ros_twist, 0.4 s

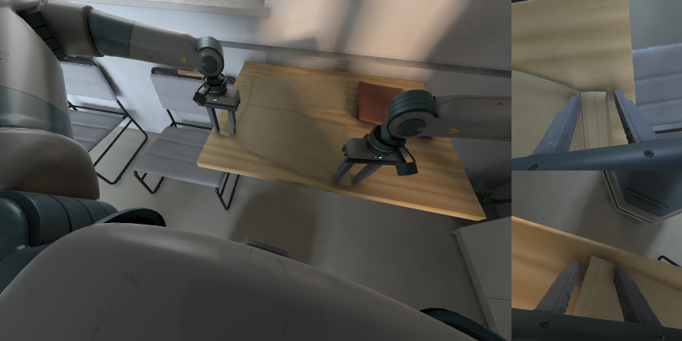R 457 -182 15, 0 1 -100, -23 97 1, 55. L 532 272 19, 0 0 -100, -8 100 0, 55. Base. Camera 120 21 500, 49 15 -86, 30 -95 0

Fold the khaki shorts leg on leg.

right_twist: {linear: {x: 0.000, y: -0.001, z: -0.007}, angular: {x: 0.00, y: 0.00, z: 0.00}}
right_gripper: {position: 0.055}
left_twist: {linear: {x: 0.000, y: 0.000, z: -0.005}, angular: {x: 0.00, y: 0.00, z: 0.00}}
left_gripper: {position: 0.055}
cmd_vel: {linear: {x: 0.000, y: 0.000}, angular: {z: 0.000}}
